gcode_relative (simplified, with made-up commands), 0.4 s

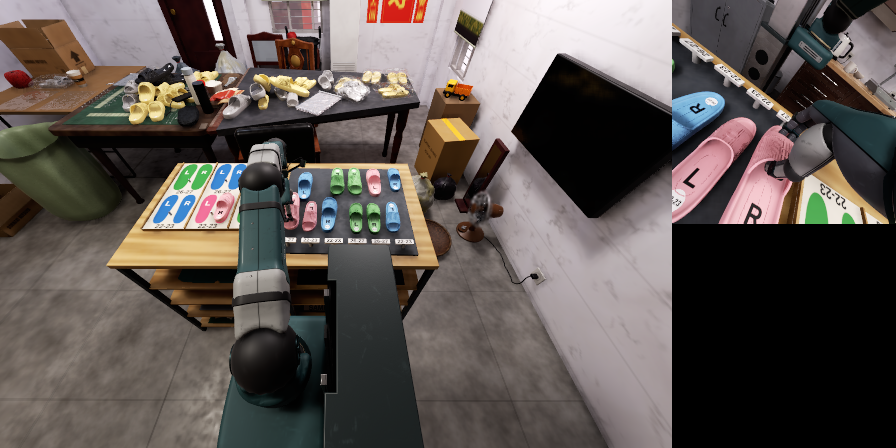R 113 -528 69, -12 6 -99, 1 100 6, 41, tips 16 20 124, 21 76 125, 4 76 125. Base. Head -90 50. Camera -60 95 746, 0 -64 -77, -100 0 0

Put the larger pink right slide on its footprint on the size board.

G91 G1 X-7.5 Y-37.7 Z47.6 A-14.2 B8.6 C-19.4 S24.7
M100 (index) 0.3 -1.0 -1.0
M100 (middle) 0.0 -1.3 -0.9
